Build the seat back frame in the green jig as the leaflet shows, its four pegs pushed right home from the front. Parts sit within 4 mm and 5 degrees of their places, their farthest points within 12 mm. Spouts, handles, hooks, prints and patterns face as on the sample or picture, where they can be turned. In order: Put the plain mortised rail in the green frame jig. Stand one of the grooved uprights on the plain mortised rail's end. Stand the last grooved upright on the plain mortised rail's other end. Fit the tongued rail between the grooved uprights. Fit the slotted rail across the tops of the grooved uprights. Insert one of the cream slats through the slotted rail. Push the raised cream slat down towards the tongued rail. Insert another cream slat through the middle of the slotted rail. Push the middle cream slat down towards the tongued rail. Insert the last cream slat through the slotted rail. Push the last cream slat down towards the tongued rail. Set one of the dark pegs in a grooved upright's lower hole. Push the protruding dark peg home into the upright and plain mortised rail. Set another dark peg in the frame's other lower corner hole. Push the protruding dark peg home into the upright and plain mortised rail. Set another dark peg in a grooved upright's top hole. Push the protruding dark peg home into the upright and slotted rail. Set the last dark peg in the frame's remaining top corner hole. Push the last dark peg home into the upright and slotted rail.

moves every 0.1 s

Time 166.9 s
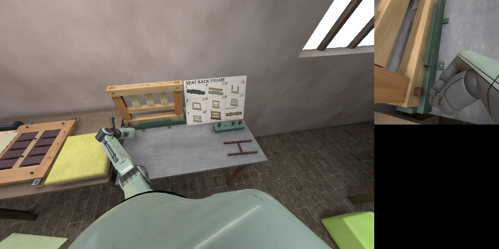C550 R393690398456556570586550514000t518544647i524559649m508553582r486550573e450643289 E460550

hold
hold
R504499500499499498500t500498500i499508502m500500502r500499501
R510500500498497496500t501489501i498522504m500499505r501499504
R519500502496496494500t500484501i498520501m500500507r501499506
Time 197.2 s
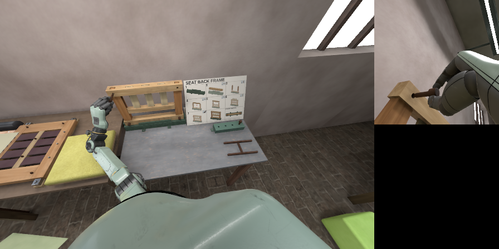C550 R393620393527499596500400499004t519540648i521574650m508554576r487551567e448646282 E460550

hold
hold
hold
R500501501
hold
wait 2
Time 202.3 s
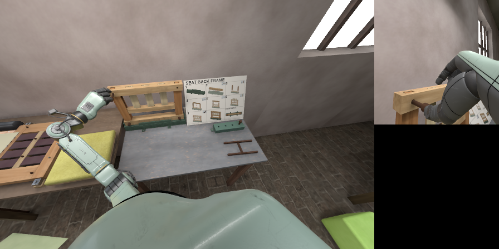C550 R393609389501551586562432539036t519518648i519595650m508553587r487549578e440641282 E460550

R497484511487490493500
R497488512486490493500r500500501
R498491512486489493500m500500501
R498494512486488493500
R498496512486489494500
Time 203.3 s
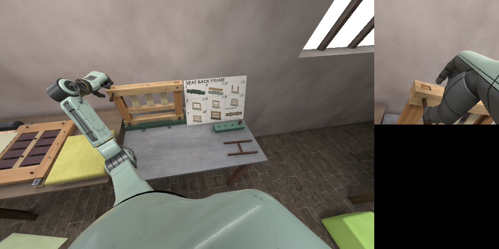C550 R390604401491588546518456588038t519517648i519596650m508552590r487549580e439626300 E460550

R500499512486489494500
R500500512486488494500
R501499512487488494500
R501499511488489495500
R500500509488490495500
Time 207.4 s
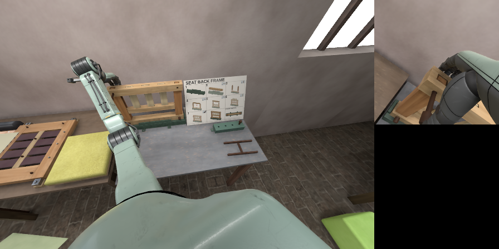C550 R390618410499600508482492598115t519481645i527631646m506631647r484633642e444608317 E460550

R501499498t500505502i500497502m500496502r500497502
R501498497t500509504i500493504m500493503r500493504
Rt500511504i500490504m500490503r500490503
R500499501t500511502i500499500m500490501r500489502
Rt500499500m500489500r500490500
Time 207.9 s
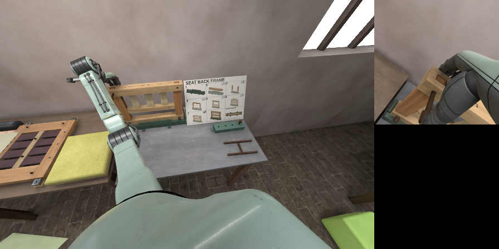C550 R391617410499600508482492598115t519488647i527627648m506622650r484622645e444608317 E460550

Rt500504501i500497501m499500500r500499500
R500500501t500520505i500489504m500497501r500498501
R499500503t501539506i499480505m500494501
R499500504501501500500t501547504i499474505m500487501r500494501
R499501505i499475504m500488500r500493501
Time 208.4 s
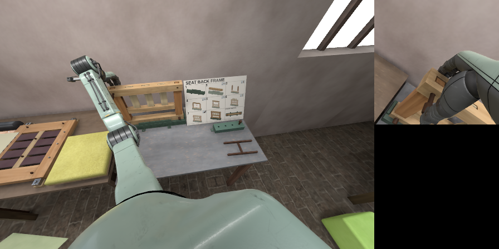C550 R390617411499600508483491598087t519510652i527617651m505615651r484617646e443607318 E460550

R499502505501500500500t501534499i499473503m500484499
R500502504502500500500t501527497i500477502m500486499r500496500
R500502504t501523496i500480500m500488499r500497500
R499502504t501522495i500481499m500489499r500497500
R499501504501500500500t501522495m500490499r500496500
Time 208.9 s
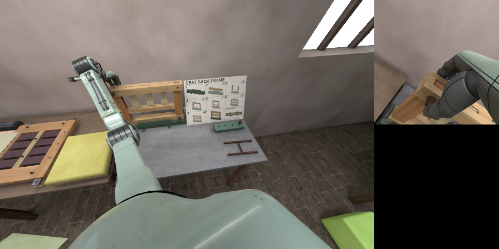C550 R390617414498599510483489598066t519519651i527604652m505605650r484611647e443606318 E460550

R499500504t502525494i500482498m500488498
R499500504t502527493i500481497m500487498r500497499
R499499504501501500500t502530492i500479497m500486498r500496499
R500499503t503537490i500475496m500481498r500495499
R500499502t503539489i500474495m500481497r500494500
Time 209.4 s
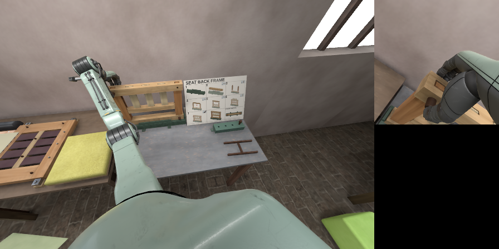C550 R390617415499599511484489598065t519516649i527600651m505600650r484604645e443605318 E460550

Rt503540489r500494500
Rt504541489i499476496r500494500
R500498500t504542489r500494500
Rm500484498
Rt504541490i500478497m500485498
Rt503540491i500479497
Rt503538492i500480497m501486498
Rt503536492i500481497m501487498
R500497499t503535493i500482497
Rt502534493
Ri499483498
Rm500488499
Ri500483498
hold
Ri500482498m500487498
Rt502529495i500485498m500489498r500497500
R500496499t501512499i500494500m500495500r500499500
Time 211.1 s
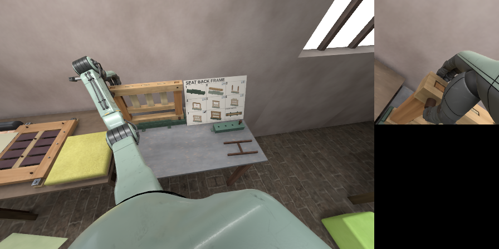C550 R390617415499599512484488598065t519514649i527599650m505599650r484600646e443605318 E460550

R500496499501500500500t500499500i500501500m500500501r500501500
Rm500501500
R500497498500500501500i500501500r500501500
R501499499t500501500i500501500m500501499r500501500
Rt500499500i500502500m500502500r500503500
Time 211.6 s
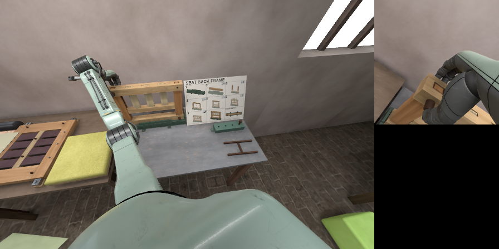C550 R389616416498599512484488598070t519512649i527601650m505601650r484601646e443605318 E460550

R501496500t500495500i500506500m500506500r500506500
R500489500t500491500i500507500m500507500r500507500
R500484500t500495500i500504500m500504500
R500483499t500499500r500501500
R500489500t500502500i500498500m500498500r500498500
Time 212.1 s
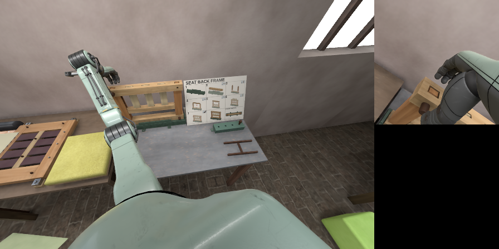C550 R390610416498599512484488598083t519505649i527607650m505607650r484609646e443601319 E460550

R500496500
Rr500498500
hold
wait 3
R500501500
hold
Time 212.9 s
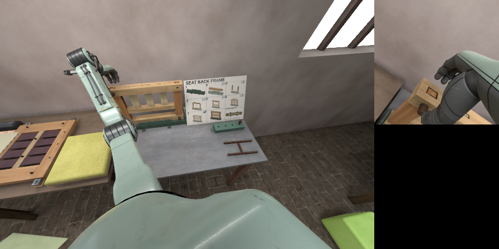C550 R390609415498599512484488598080t519506649i527606650m505606650r484606646e443601320 E460550

hold
R500500500
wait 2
Rt500497501i498504501m500488496r500495499
Rt501490500i496511500m500467483r500475491
Rt501485500i494516499m502452457r501450469
Rt500485498i494514497m503464450r502453448
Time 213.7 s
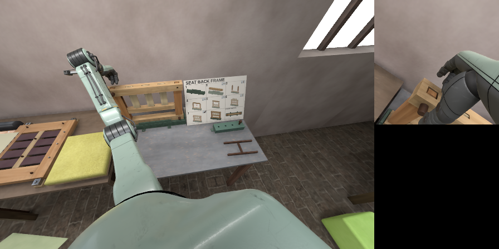C550 R390610416498599512484488598078t520493649i522621650m506560617r484564624e443601320 E460550

Rt500491498m502483466r503472451
hold
Ri500504499m500499493r501498490
Rr500500494
Rr500501495
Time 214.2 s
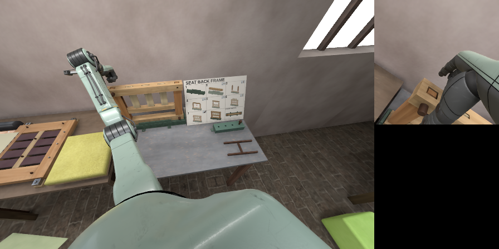C550 R389610416498599512484488598081t520487647i520623649m508552590r487548582e443601320 E460550

Rt500502501i500499500
R503496500500500499500t500509501i500495501
R508491499500500497500t500512501i500493501
R516488498500501495500t500513500i500494499
R525489497500501494500t500511500i500496498
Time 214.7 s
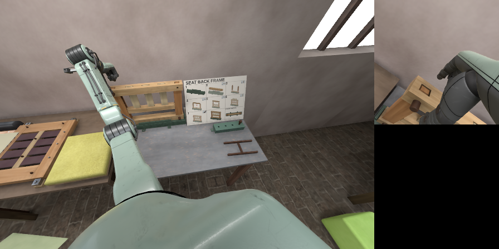C550 R395606415503599512484488598061t520502649i520611651m508552590r487548580e443600320 E460550

R535491496500502493500t500510500i500497498
R543493495500502492500t500510500i500495499
R549495495500502492500t500511500i500492500
R552498495500502492500t500511500i500490500
R553500495500502491500t500510500i500490500
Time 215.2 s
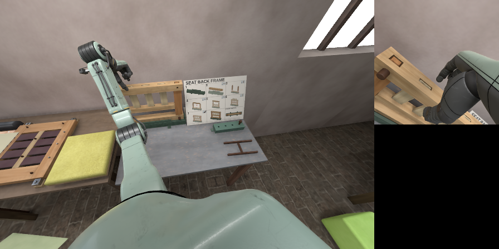C550 R420603413517598513486489598039t520518649i520600650m508552590r487548580e450607321 E460550

R553501494500502491500t500509500i500490500
R554503494499502492500t500508500i500490500
R553504494499502492500t500508500i500489500
R553505495500502492500t500502500i500490500
R554507496500502492500t500502500i500496500
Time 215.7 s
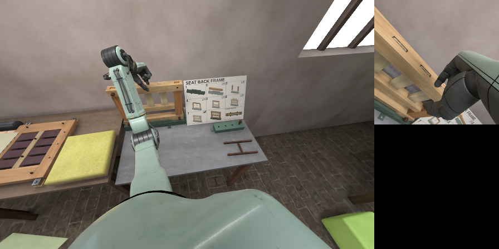C550 R450605410531594513487490599021t520528649i520584650m508552590r487548580e461617322 E460550

R553508496499501492500t500499500i499500500
R553508495499501493500t500503499i500497499m500500498r500500498
R553509496500502493500t500501500i500498500m500501500r499500500
R553510497500502493500t500501500
R552511497499501494500t500502500i500498500m500500498r500500498
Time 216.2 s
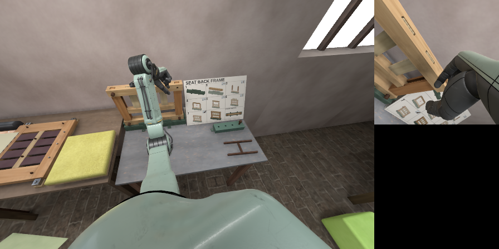C550 R480609408543589512489492599019t520529648i520583650m508553589r486548579e475626321 E460550

R552512497499501494500t500501500i500499500m500500501r501500500
R552514497500501494500t500502500i500498500m500499500
R551515497500501494500t500503500i500497500m500500498r500501499
R551515498500501495500t500499500i499500500m500500501r500500501
R551516499500501495500
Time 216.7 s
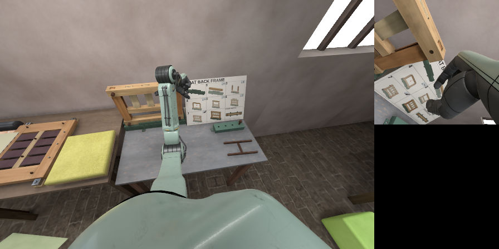C550 R509617406552585511489494599016t520531648i520581650m508552589r487548579e490634317 E460550

R550517500500500495500i500502500m500500502
R550518500499500495500
R550518500499500495500
R550520500500500495500
R549521501500500496500
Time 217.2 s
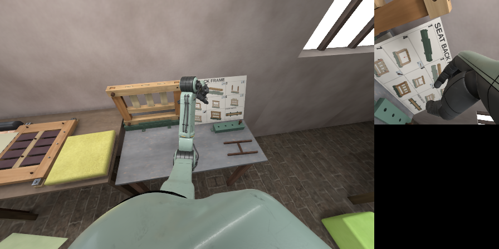C550 R537627407559580510489496599018t520530648i520583650m508552590r487548580e503641312 E460550

R549522502500500496500
R549523503500499496500
R548525502500499496500
R547525503501500496500
R546526505501500497500
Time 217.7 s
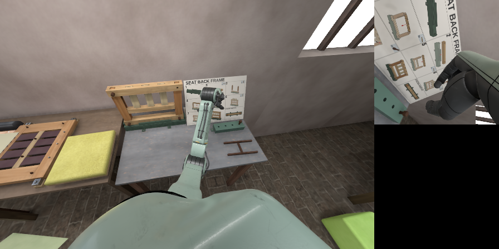C550 R564640408565576510488497599018t520530648i520583650m508552590r487548580e515644306 E460550

R546528505500499497500
R545529506500499497500
R544530507500499496500
R543531508500498496500
R541533508
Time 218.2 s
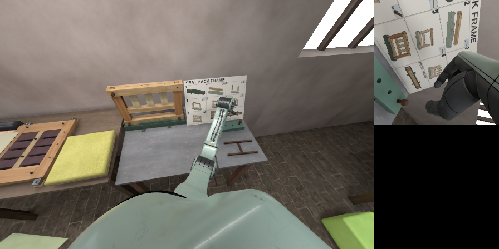C550 R589657412569572510486499599018t520530648i520583650m508552590r487548580e524644303 E460550

R540534509501499497500
R537534510501499497500
R533534510501499497500
R527531508500499497500
R520526507500499497500
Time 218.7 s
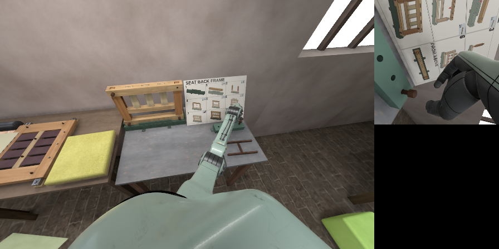C550 R607675417572569510486500599018t520530648i520583650m508552590r487548580e533638305 E460550

R512520506501499498500
R506516504501499498500
R502509502
R500503501
hold
R500500500
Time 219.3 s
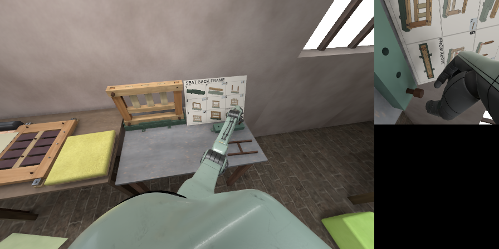C550 R610681418574567512485500599018t520530648i520583650m508552590r487548580e535636307 E460550

hold
R501502500
R501506500
R502511500
R503514501
R503515501
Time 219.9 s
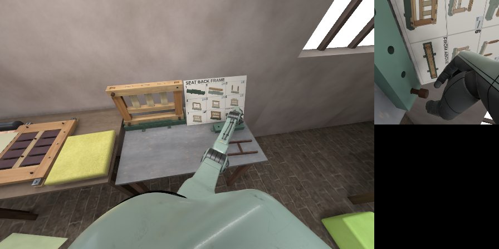C550 R611685419574567512485500599018t520530648i520583650m508552590r487548580e536635308 E460550

R503513500
R503511500
R502508500
R501506500
hold
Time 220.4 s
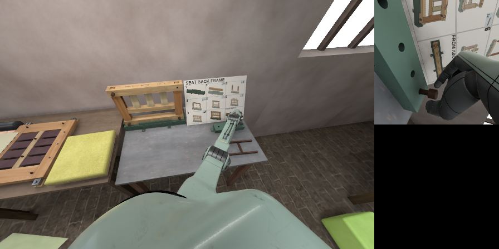C550 R613691419574567512485500599018t520530648i520583650m508552590r487548580e537632309 E460550

hold
hold
Rt500503500i500497500
Rt500507500i500493500
Rt500510500i501491500
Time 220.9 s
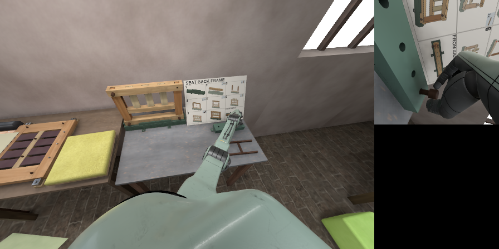C550 R613691419574567512485500599011t520534648i520578650m508552590r487548580e537632309 E460550

Rt500501500i500497500
Rt500504499i500495499m500500499r500500499
Rt501510497i502489497m500500496r500500497
Rt501516495i502484495r500500496
Rt501515496m500500496r500500496
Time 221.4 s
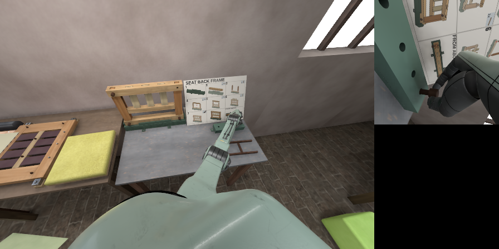C550 R613691419573567512485500599004t520539648i521573650m508552586r487548576e537632309 E460550

R500496500m500500496r500500496
R500490500m500500496r500500497
R500485500m500500496r500500497
R499484499m500500496r500501497
R499484499
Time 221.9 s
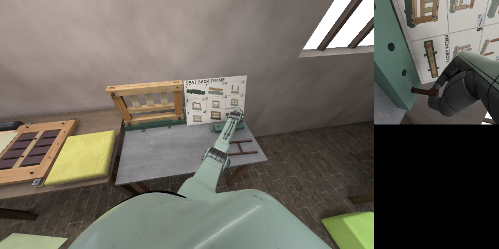C550 R613685419573567512485500599004t519539648i521573650m508552580r487549571e537634308 E460550

R499484500502501501500m500500496r499501497
R494483501505502503500
R486484501508504504500
R475482500510505505500t502514496m500502499r500502499
R465478500511506506500
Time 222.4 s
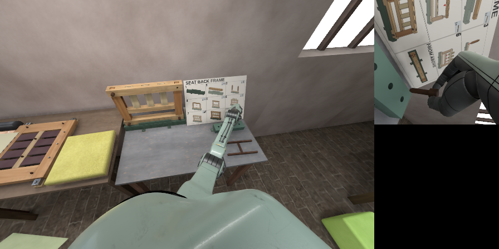C550 R604675419569570517491485599005t520539648i521573650m508554576r486551568e532640304 E460550

R458475499512507506500
R455474497513507506500
R454474496514507506500
R454473495514507506500
R454473495514506506500
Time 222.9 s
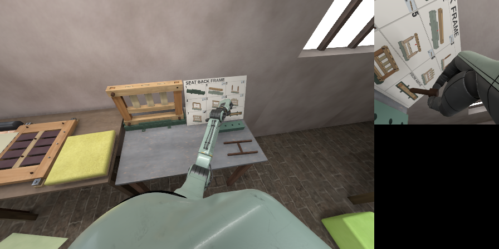C550 R579661417563573527507461592005t520539648i521573650m508554576r486551568e519651296 E460550

R454474495514505506500
R453474495514505505500
R453474494514506505500
R454474494515505505500
R454475493515505505500
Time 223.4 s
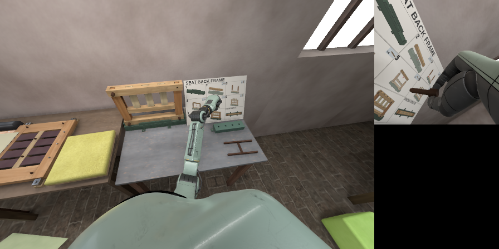C550 R554646414559570541520438576005t520539648i521573650m508554576r486551568e507657288 E460550

R453475493515505505500
R453475493516504505500
R453477493516504505500
R452477493516504505500
R452478493516503505500
